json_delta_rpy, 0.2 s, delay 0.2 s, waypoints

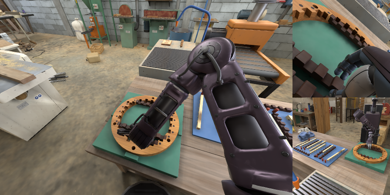R 382 16 66, 5 8 -100, 96 -26 2, 24, tips 11 19 104, 20 56 105, 5 56 105, -9 36 47, -18 35 42. Base. Camera 134 0 537, 71 1 -70, 2 -100 0

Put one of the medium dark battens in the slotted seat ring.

{"arm": {"position": {"x": -4.3, "y": 23.1, "z": 12.1}, "rotation": {"roll": -0.7, "pitch": 0.3, "yaw": 0.1}, "grip": 0.36, "thumb": {"thumb_x": -0.6, "thumb_y": -4.8, "thumb_z": 0.5}, "index": {"index_x": 0.0, "index_y": -0.1, "index_z": -0.1}, "middle": {"middle_x": 0.0, "middle_y": -0.1, "middle_z": -0.1}, "ring": {"ring_x": -0.3, "ring_y": -0.6, "ring_z": -0.1}, "little": {"little_x": 0.3, "little_y": 0.0, "little_z": -0.1}}, "base": {"forward": -0.1, "left": 0.1, "turn_left": 0.0}}
